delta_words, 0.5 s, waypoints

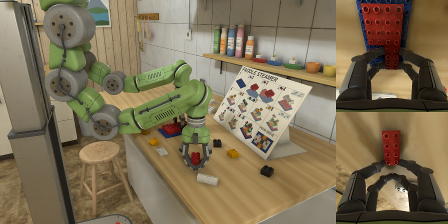R 86 479 728, 0 100 0, 99 0 -13, 25, tips 18 -19 146, 18 21 145, -18 6 146, -18 -3 146. L 56 475 1066, 1 100 -1, -43 1 90, 24, tips 19 20 145, 18 -20 146, -18 -20 145, -18 20 145. Base. Camera 1360, -1 36 93, 100 2 0

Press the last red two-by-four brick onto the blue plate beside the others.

R right 1 up 23 away 34 ccw 7 close 15t500531484i500456474m500460468r500541467 L away 1 tipleft 1 open 3t500501500i500499500m500499500r500501500 B500500500
